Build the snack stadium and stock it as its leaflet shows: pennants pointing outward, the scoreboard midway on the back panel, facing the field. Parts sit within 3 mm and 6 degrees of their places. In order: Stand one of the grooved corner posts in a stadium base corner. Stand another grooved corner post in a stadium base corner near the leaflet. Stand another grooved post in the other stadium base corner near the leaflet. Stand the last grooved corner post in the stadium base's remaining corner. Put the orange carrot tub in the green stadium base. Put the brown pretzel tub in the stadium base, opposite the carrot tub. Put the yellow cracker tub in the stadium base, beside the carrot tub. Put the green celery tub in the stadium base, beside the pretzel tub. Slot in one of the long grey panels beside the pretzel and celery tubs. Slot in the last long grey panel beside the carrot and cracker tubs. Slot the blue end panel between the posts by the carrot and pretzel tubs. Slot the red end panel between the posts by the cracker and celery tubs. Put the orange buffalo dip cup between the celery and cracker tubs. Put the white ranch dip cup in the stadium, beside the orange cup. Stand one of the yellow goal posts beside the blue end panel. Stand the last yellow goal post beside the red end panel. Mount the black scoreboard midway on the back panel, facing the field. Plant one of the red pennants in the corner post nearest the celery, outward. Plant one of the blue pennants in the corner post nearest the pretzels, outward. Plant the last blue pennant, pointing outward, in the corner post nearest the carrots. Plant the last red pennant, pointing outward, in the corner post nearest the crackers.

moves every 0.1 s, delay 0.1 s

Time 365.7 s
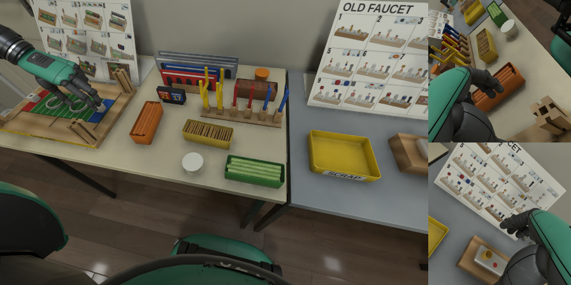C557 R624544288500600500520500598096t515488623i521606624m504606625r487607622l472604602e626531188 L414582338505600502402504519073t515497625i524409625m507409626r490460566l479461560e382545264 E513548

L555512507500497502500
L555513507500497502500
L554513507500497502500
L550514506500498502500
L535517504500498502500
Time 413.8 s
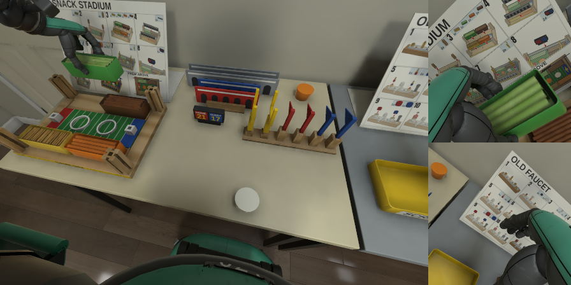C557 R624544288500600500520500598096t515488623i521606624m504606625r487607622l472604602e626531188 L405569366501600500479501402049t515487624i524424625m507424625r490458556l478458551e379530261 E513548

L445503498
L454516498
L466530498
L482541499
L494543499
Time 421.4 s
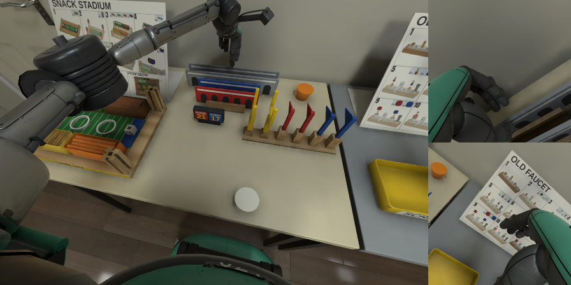C557 R624544288500600500520500598096t515488623i521606624m504606625r487607622l472604602e625531188 L516586395502600500480501402022t516472624i524435625m506434625r490460566l479461559e450542310 E513548

L499499500
hold
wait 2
L499508501
L499517501499501501500
L499522501
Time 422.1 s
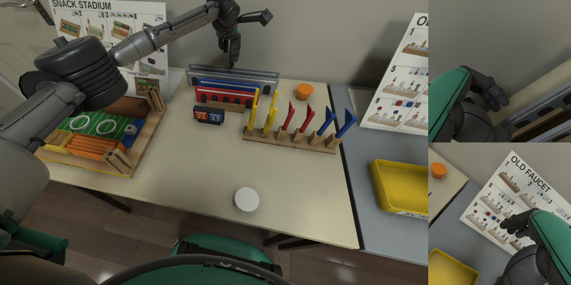C557 R624544288500600500520500598096t515488623i521606624m504606625r487607622l472604602e625531188 L516588395502600500480501402022t516472624i524435625m506434625r490460566l479461559e450542310 E513548

L500519500
L499512500
L500504499
hold
hold
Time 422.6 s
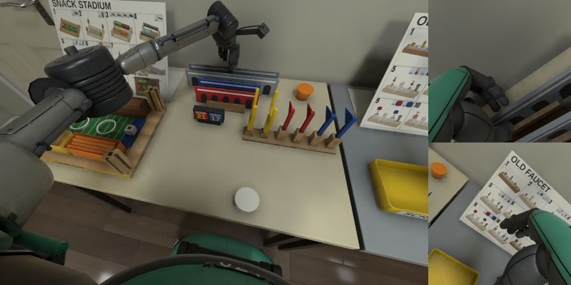C557 R624544288500600500520500598096t515488623i521606624m504606625r487607622l472604602e625531188 L516595395501600500479500402022t516472624i524435625m506434625r490460566l479461559e451546309 E513548

Lt500495500i498503500m498503500
Lt499495501i498506499m499506498
Li498506498m499506497
Lt500494500i499506498m499506497
Lt501492499i499506498m499506498
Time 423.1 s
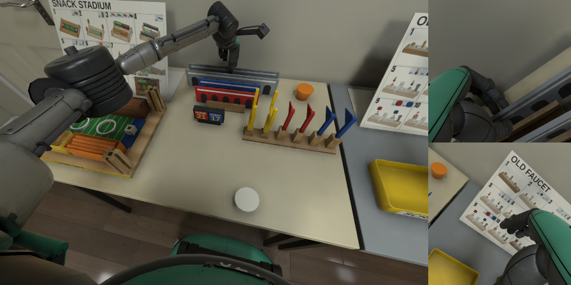C557 R624544288500600500520500598096t515488623i521606624m504606625r487607622l472604602e625531188 L516595395501600500479500402010t515466625i522441624m505441623r490460566l479461559e451546309 E513548

Lt502491498
Lt501493499i500504499m500505499
Lt501490498i500504499m500505498
Lt501489497i500505499m500506497
Lt501488496i500505498
Lt500487496i500506498
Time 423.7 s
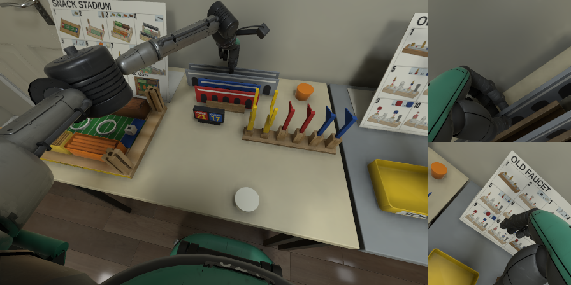C557 R624544288500600500520500598096t515488623i521606624m504606625r487607622l472604602e625531188 L516595395501600500479500402002t516461625i522445623m504445622r490460566l479461559e451546310 E513548

Lm501506497
L500498500t500486495i499506498
L500489500
L500478501
L500470501e498485502
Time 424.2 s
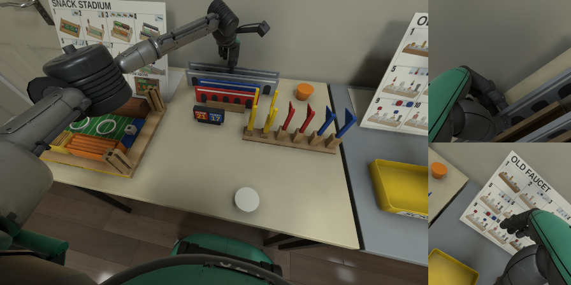C557 R624544288500600500520500598096t515488623i521606624m504606625r487607622l472604602e625531188 L516591395501600499479500402001t515461625i521444624m504445622r490460566l479461559e451544310 E513548

L500468500e499483502
L500467500
L500468500
L500468500
L500469500
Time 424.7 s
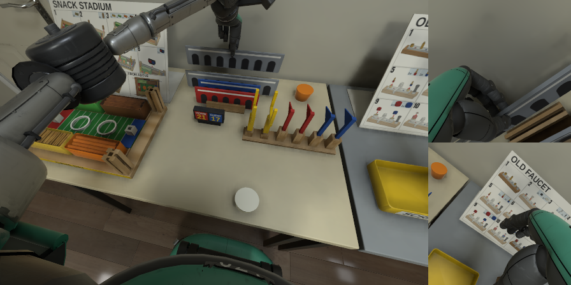C557 R624545288500600500520500598096t515488623i521606624m504606625r487607622l472604602e625531188 L516575395501600500479500402001t515461625i521444624m504445622r490460566l479461559e450537311 E513548

L500467501
L500468500
L500468500
L500469500
L500468500
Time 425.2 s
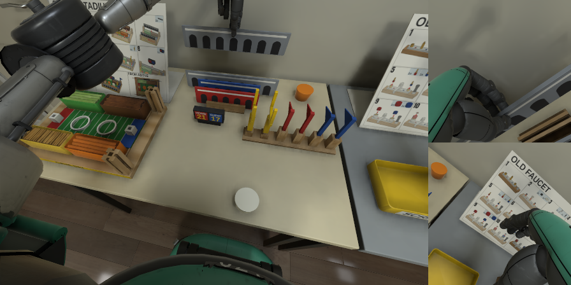C557 R624545288500600500520500598096t515488623i521606624m504606625r487607622l472604602e625531188 L516559395501600500479500402001t515461625i521444624m504445622r490460566l479461559e453530311 E513548

L500467499
L499467494e500482499
L497467487
L495474473
L493485458
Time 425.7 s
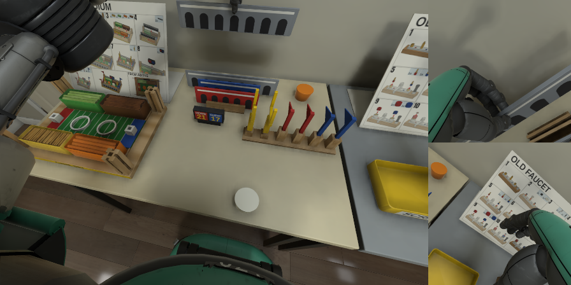C557 R624545288500600500520500598096t515488623i521606624m504606625r487607622l472604602e625531188 L515545392501600500479500402001t515461625i521444624m504445622r490460566l479461559e452523311 E513548

L490497447
L489502443e458508496
L486505443e459506493
L480506446
L469506453
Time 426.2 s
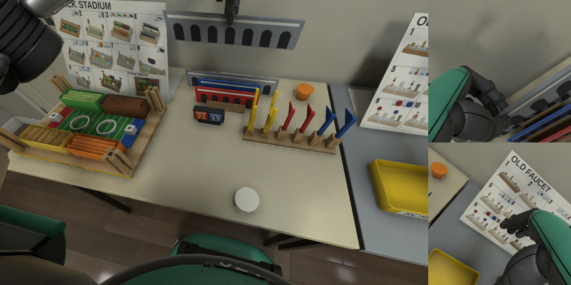C557 R624544288500600500520500598096t515488623i521606624m504606625r487607622l472604602e625531188 L510544365501600501479501402001t515461625i521444624m504445622r490460566l479461559e432526309 E513548

L458507463498500500500
L449507478
L444508491
L442507502e456503471
L441506509e458502468
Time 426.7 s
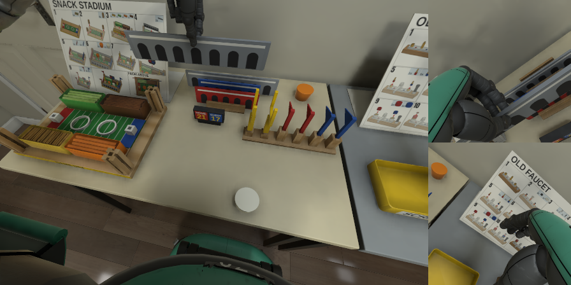C557 R624545288500600500520500598096t515488623i521606624m504606625r487607622l472604602e626531188 L487548352501600500479500402001t515461625i521444624m504445622r490460566l479461559e409531299 E513548

L442505512e464501468
L442505513
L443505513
L443506513
L443505513
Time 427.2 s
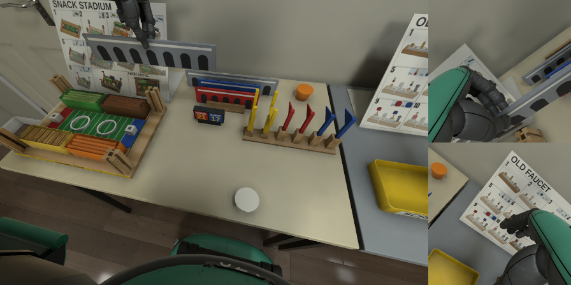C557 R624545288500600500520500598096t515488623i521606624m504606625r487607622l472604602e626531188 L454551358501600499479500402001t515461625i521444624m504445622r490460566l479461559e389531280 E513548

L442505513500499500500
L443505513
L443505513
L443505513
L443506513
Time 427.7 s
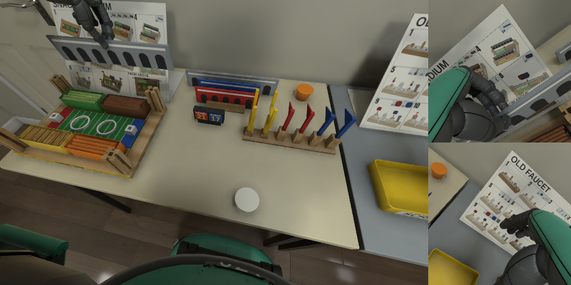C557 R624545288500600500520500598096t515488623i521606624m504606625r487607622l472604602e626531188 L425554365502600499479500402001t515461625i521444624m504445622r490460566l479461559e383531270 E513548

L448513512
L455520510
L471525506
L486525502
L497517500
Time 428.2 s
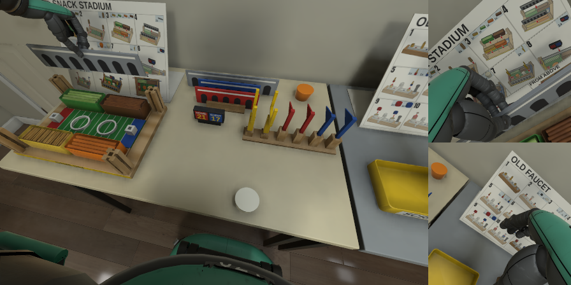C557 R624545288500600500520500598096t515488623i521606624m504606625r487607622l472604602e626531188 L406564369502600499479500402001t515461625i521444624m504445622r490460566l479461559e381531266 E513548

hold
hold
hold
hold
hold
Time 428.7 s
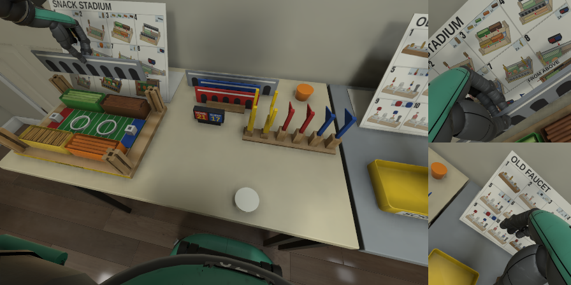C557 R624545288500600500520500598096t515488623i521606624m504606625r487607622l472604602e626531188 L406566369501600499480500402001t515461625i521444624m504445622r490460566l479461559e381531265 E513548

hold
L501499500
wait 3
L499503499498502499500
L499507499496504499500
L499510499495504499500
L499509499495503499500
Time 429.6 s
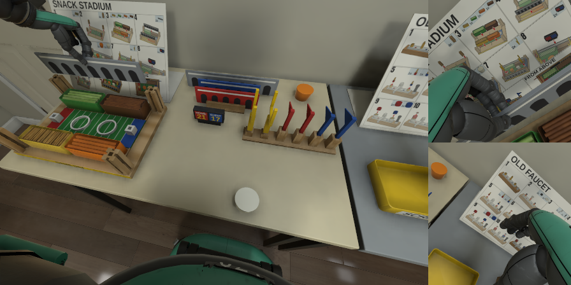C557 R624545288500600500520500598096t515488623i521606624m504606625r487607622l472604602e626531188 L406568369502600495476496403001t515461625i521444624m504445622r490460566l479461559e382532267 E513548

L499508499
L499506499499501500500
L500503499
hold
hold
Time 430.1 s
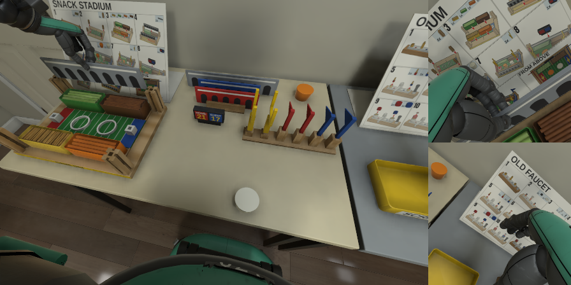C557 R624545288500600500520500598096t515488623i521606624m504606625r487607622l472604602e626531188 L406571369503600492474493404001t515461625i521444624m504445622r490460566l479461559e382532268 E513548

L500502500
L500505500
L500508500500499500500
L500509500
L500506500
